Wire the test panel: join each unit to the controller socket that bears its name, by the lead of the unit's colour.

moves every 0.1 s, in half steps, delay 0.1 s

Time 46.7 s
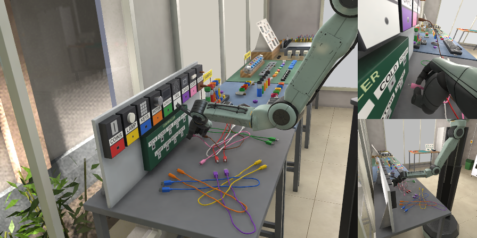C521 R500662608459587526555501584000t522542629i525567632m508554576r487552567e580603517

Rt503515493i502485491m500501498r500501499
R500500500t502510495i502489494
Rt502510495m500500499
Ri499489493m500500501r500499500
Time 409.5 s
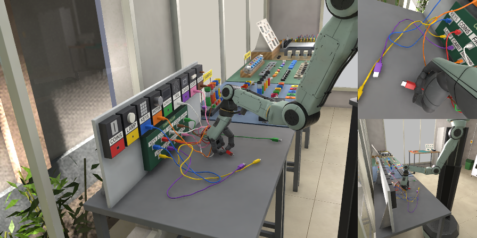C521 R536671579531595501409530473000t520545629i525563631m508554578r487551569e595608522

R501504502
hold
R500500500
hold
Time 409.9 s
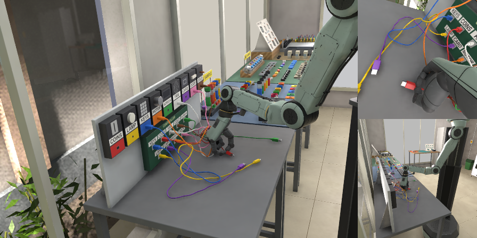C521 R537672580531595502409531473000t520545629i526563631m508554576r487551568e595607522

hold
hold
hold
R500500500
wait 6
Rt504514493i502489493
Rt503505496i500499497m500499505r500499504
Rt503494500i499510499m500498509r500497508
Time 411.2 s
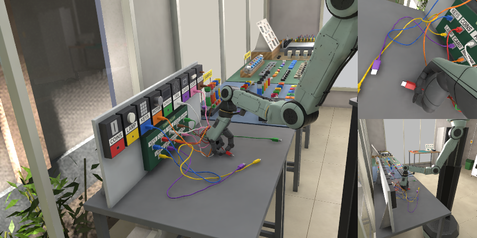C521 R537672580531595502409530473000t520545629i525563631m508554577r487551569e595607522

Rt502489500i498515500m500500508r500499507
Rt501488501i498514501m500500504r500499508
Rt500494500i499507501m500500503r500499507
Ri500501500m499499505r500499506
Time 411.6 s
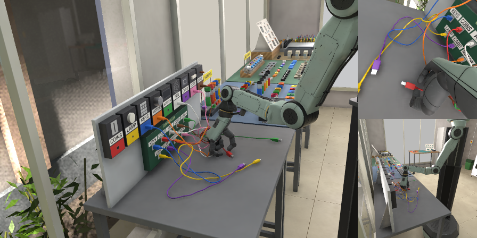C521 R537672580531595502409530473012t522534629i523578630m508553585r487549579e595607522

hold
Rm500500502
hold
R500498500r500501499
R500494497501500502500
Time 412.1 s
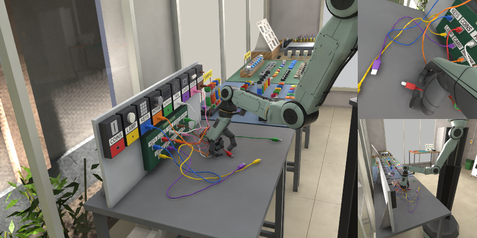C521 R537672580531595502409530473012t522534629i523578630m508552589r487548583e595607522

R502486496499500506500r500500499
R505478493496500508500r500500499
R508468491495504509500r500500499
R508460488495510512500r500500499
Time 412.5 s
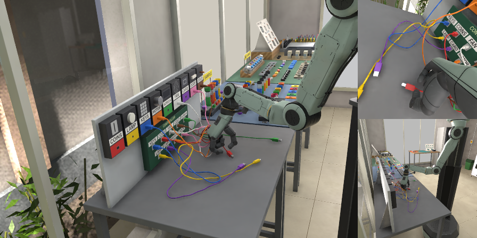C521 R537668579527596501407526473012t522534629i523578630m508552589r487549581e596608521

R511456488494516515500r500500499
R512452490493520516500
R513450494491528515500
R514450504490538513500
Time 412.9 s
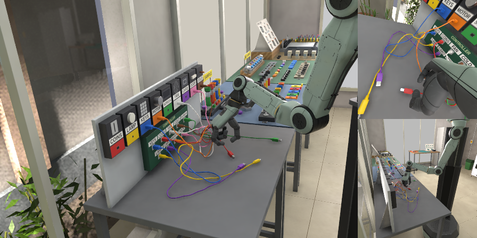C521 R539658576515599494402513485012t522534629i523578630m508552589r487549580e601610516

R513450515490550510500
R512448524490560510500
R514450527492566509500
R516450529492568509500
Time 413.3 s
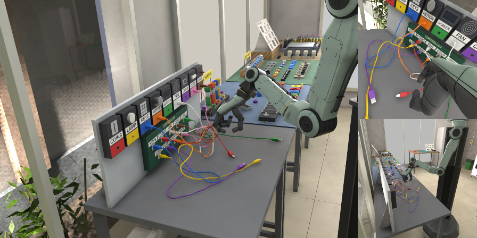C521 R541646579501599484403505525012t522534629i523578630m508552589r487549580e606612512

R513450531492568509500
R511452535495568509500
R509458539495568509500
R507464546495568509500
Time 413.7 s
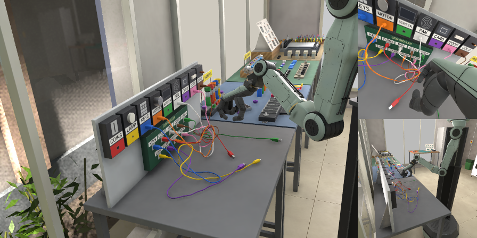C521 R543635587484597482429501570012t522534629i523578630m508552589r487549580e610613507

R505468550495570509500
R503470554496570511500
R500472554499568511500
R501474551499564511500
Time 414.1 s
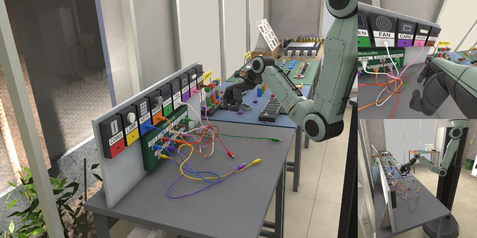C521 R544627600466594493481500598012t522534629i523578630m508552589r487549580e608613507

R502478543499554508500
R501484530501538504500
R498492517501522502500
R498496507500510500500
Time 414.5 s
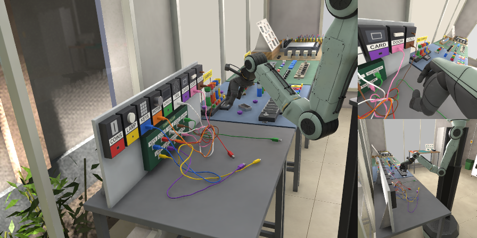C521 R544623608461592504512500599012t522534629i523578630m508552589r487549580e606613509

hold
hold
R493496511501504502500
R483490527501508502500
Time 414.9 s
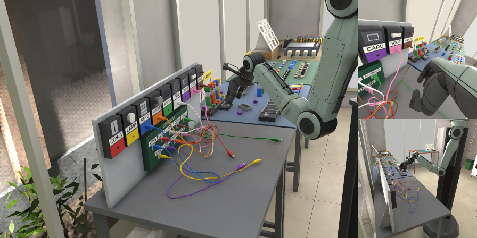C521 R543622609461592506514500599012t522534629i523578630m508552589r487549580e605612510

R473480548500512503500
R461472566501518504500
R454466577502522506500
R451466579502522506500
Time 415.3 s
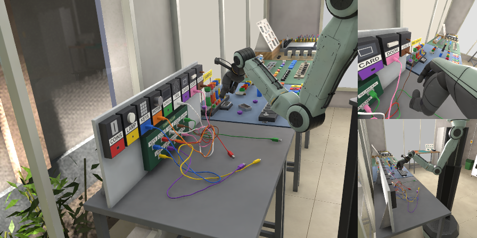C521 R536618620459591510524500597012t522534629i523578630m508552589r487549580e599609519

R452472573502520506500
R452480565504518505500
R452492555503514503500
R453504547501512502500
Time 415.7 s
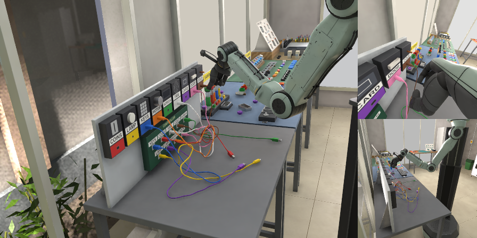C521 R524612638458589517539501592012t522534629i523578630m508552589r487549580e585599535

R453510541503510500500
R457512536503508500500
R469510525501506502500
R480506514501504502500
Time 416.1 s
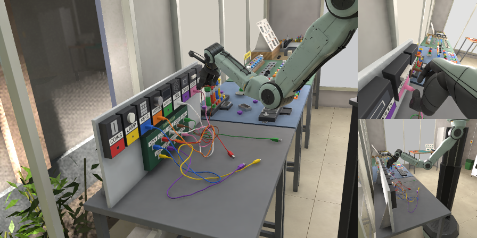C521 R515615646459589521545500589012t522534629i523578630m508552589r487549580e578593540

R491502505501502502500
hold
hold
hold
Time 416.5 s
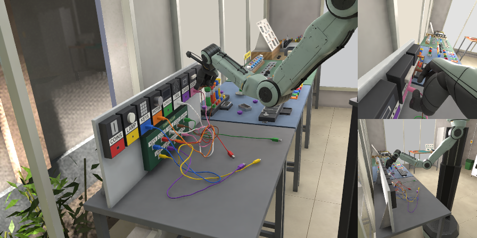C521 R514615647458588521546500589012t522534629i523578630m508552589r487549580e578593541

R497506503
R493510504
R489516506
R488522507
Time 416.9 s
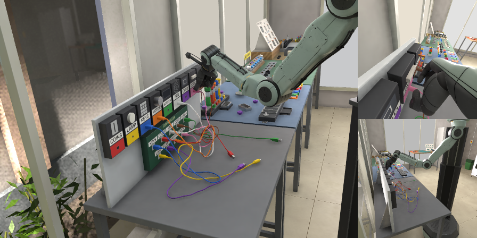C521 R513617647458588521546500589012t522534629i523578630m508552589r487549580e577592541

R489522506
R494520502
R497514500
R500508500
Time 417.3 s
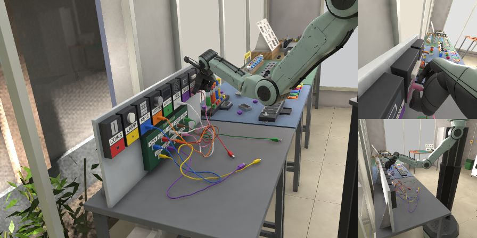C521 R511621649458588521546500589012t522534629i523578630m508552589r487549580e576592541

hold
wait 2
Rt500503500i500497500
Rt500505500i500495500
hold
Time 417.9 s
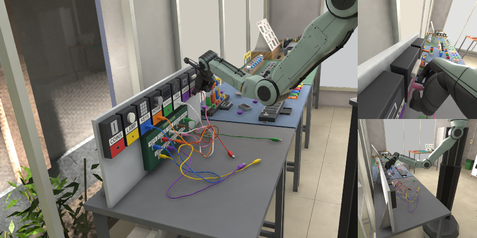C521 R511622649458588521546500589010t522536629i523577630m508552589r487549580e577592541

Ri501495500
Rt500497500i500495500
Ri500495500
Ri500495500
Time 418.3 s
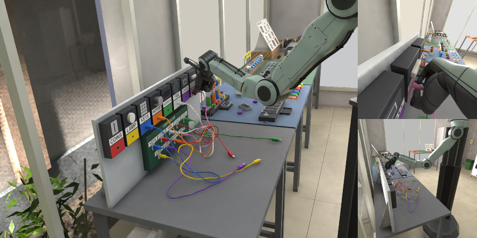C521 R511622649458588521546500589005t522537629i524570631m508552589r487549580e577592541

Ri500495500
Rt500502499i500498499
Rt501511496i502492495m500500498r500500497
Rt502519491i503484489m500499496r500500496
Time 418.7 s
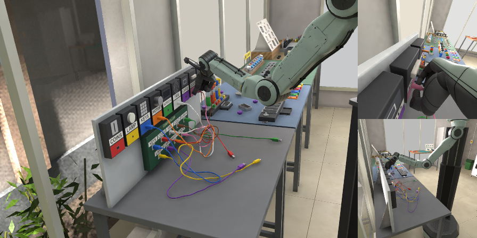C521 R511622649458588521546500589004t522536628i525567631m508552589r487549580e577592542

R499500498t503524487i505479484
Rt503522488i504479485m500500496r500500497
Rt503523488i504477485m500500496r500500497
Rm500500496r500500497
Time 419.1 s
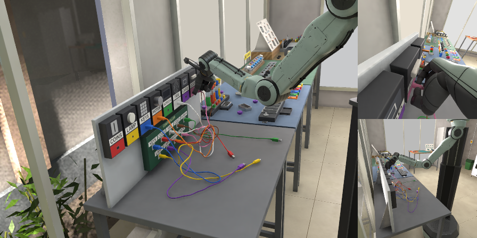C521 R511622649458588521546500589000t522541627i525566629m508552584r487549575e576592541

Rm500500496r500500497
Rm500500496r500501497
hold
R500500497m500501497r500501497
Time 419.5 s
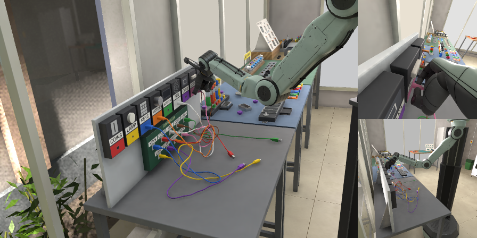C521 R511622649458588522546500589000t522541627i525566630m508552579r487549571e576592542

hold
R503500497
R506500495m500502499r500502498
R511500494
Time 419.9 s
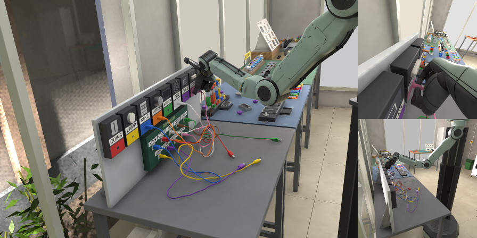C521 R511622649458588522546500589000t522541628i525566630m508553577r487550569e577592541

R515500490
R521500488
R527500486
R533500483
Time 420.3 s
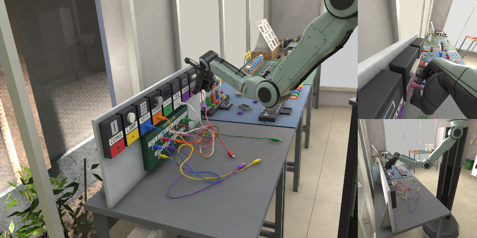C521 R512622648458588521545500589000t524541628i525566631m508554576r487552567e578594540

R531498485
R521498491
R513502494
hold
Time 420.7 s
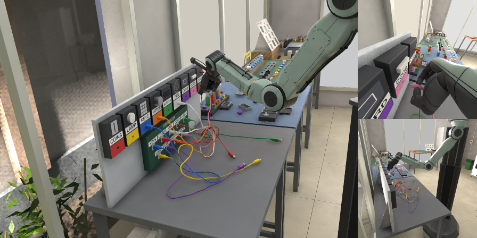C521 R518622645458588522546500589000t523541628i525566631m508554576r487552567e581596537

R503500500
hold
hold
hold
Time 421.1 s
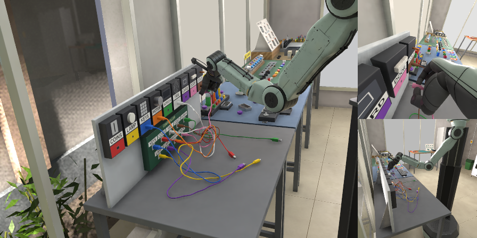C521 R519622645458588521546500589000t523541628i525566631m508554576r487552567e582597537

hold
hold
hold
hold
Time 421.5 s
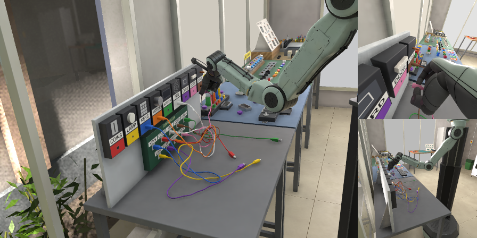C521 R519622645458588521546500589000t523541628i525566631m508554576r487552567e582597537

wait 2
Ri506476483
hold
R506498495500498500500t502520489i505478484
R514496489500494500500t502519490i505480486
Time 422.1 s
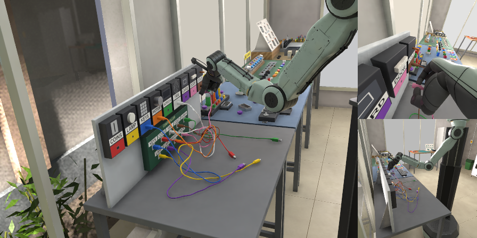C521 R519622645458588521546500589000t523541628i525566631m508554576r487552567e582597537

R528494480500486497500t502518491i504481487
R541492469499478496500t502517491
R548490461497472497500t502516492i504482488
R548490458497470497500
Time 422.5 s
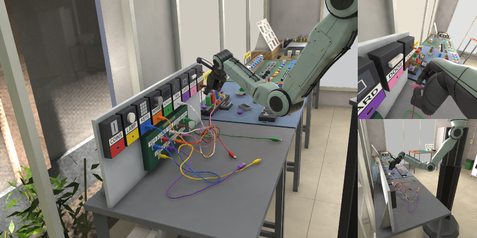C521 R525621640458589517536499593001t522541628i525566631m508554576r487552567e587601534

R540494454499468496500
R529498453500466497500
R522502451499466498500t502516493
R519504451497466497500
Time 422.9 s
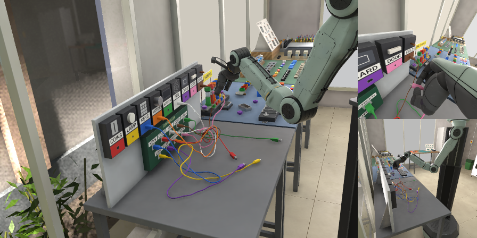C521 R534619630458590507513499599001t522540628i525566631m508554576r487552567e596606527

R517506452499464496500
R516506453499464496500
R515504452499466496500
R516504450500466497500
